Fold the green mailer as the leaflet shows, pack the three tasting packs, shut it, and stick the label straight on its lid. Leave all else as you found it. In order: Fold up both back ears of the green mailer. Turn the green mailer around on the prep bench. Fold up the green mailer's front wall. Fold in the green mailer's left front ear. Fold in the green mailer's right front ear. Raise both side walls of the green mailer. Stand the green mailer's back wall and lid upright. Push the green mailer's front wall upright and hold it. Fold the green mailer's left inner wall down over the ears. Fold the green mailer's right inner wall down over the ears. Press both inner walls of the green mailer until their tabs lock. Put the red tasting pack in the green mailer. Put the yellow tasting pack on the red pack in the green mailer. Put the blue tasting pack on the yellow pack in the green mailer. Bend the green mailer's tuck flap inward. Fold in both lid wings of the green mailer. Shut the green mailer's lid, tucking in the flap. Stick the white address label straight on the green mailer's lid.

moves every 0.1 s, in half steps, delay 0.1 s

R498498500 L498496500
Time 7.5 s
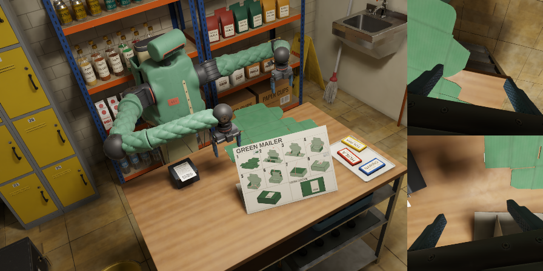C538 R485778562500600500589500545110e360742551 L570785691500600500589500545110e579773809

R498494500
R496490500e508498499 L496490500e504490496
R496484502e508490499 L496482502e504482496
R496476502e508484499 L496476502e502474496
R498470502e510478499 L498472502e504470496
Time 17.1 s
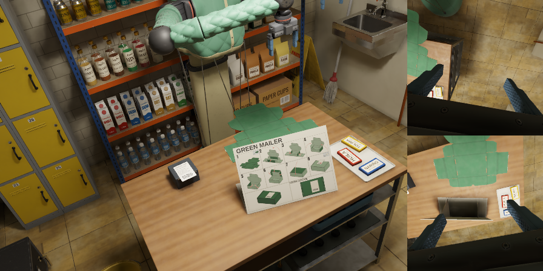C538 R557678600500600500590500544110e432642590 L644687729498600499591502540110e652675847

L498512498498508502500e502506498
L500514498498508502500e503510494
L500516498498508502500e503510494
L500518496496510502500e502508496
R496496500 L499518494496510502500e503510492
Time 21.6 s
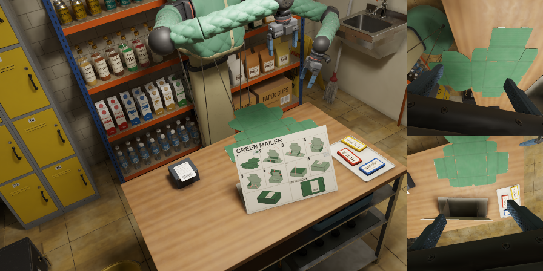C538 R557678600500600500590500544110e432642590 L596765666463592488508490401110e658724791

L456518476489532493500e505496441
L458518475489532493500e505494439
L462518479491530493500e505492441
L464518481491530493500e505488443
L466518483491532493500e505486443
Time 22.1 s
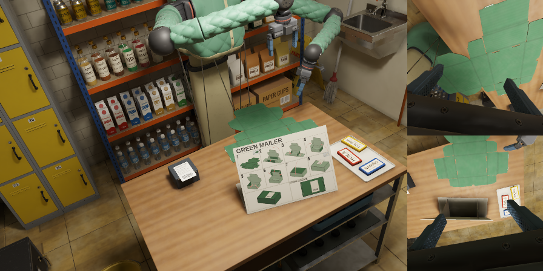C538 R557679600500600500590500544110e432642590 L585771659466593490478482404110e660722777

L469516485491530493500e503486444
L471516486493530493500e506484447
L475516490493528493500e504482450
L477516492493528491500e504480451
L479514492493526491500e502482454
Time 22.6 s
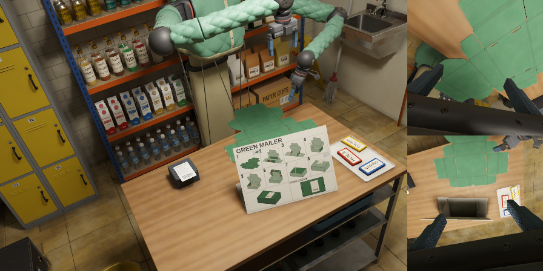C538 R557679600500600500590500544110e432642590 L578776655470595493451478415110e662717765

L481514494495526492500e502480454
L486514495495524492500e502476456
L490514495495524492500e500478458
L492512495495524490500e501478460
L492512497497522492500e501480462
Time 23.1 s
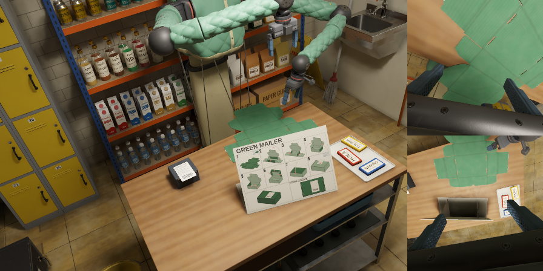C538 R557678600500600500590500544110e432642590 L574781653475597495431479431110e663710755

L494512499497520492500e501478464
L498512500497520492500e501478466
L498510500497520492500e499478466
L500510500497520492500e499480468
L500508500497516492500e500480472
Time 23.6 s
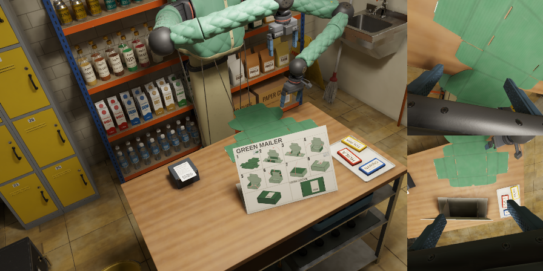C538 R557679600500600500590500544110e432642590 L573785652482598496418483446110e664704748

L502508502498516494500e500480476
L502504502499514494500e498482474
L504506502499514494500e498484476
L504506502499512494500
L504504502499510494500e498486478
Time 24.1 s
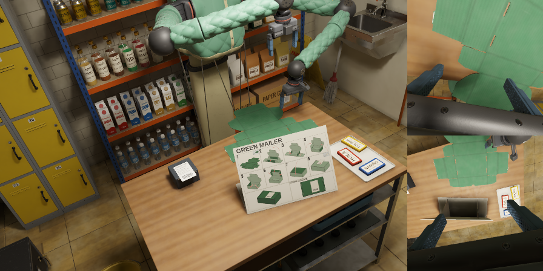C538 R557679600500600500590500544110e432642590 L574788652487599497410487459110e664698743

L502504502500510496500
L502502500500510496500e498486480
L502502502500508496500
L502500502500506496500
L500502504500504498500e497498488
